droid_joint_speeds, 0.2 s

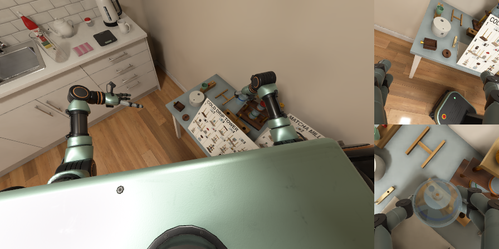R joints 10 31 93 24 -83 109, 542 -434 257, 33 -11 -94, -31 -95 0, 49, tips 0 -33 145, 12 33 146, -12 33 146. L joints 19 22 83 66 -86 46, 574 217 314, 26 -70 -67, -75 -58 31, 126, tips 0 75 145, 12 -74 147, -12 -74 147. Torso joints 931. Base. Camera 115 -10 890, 42 -7 -90, -16 -99 0

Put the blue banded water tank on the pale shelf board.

[-0.11, 0.43, 0.33, 0.20, -0.27, 0.87, 0.73, 0.000, 0.000, 0.000, 0.000, 0.000, 0.000, 0.000, 0.000, 0.000, 0.00, 0.00, 0.00, 0.00, 0.00, 0.00, 0.00, 0.000, 0.000, 0.000, 0.000, 0.000, 0.000, 0.000, 0.000, 0.000, 0.000, 0.000, 0.000, 0.00]
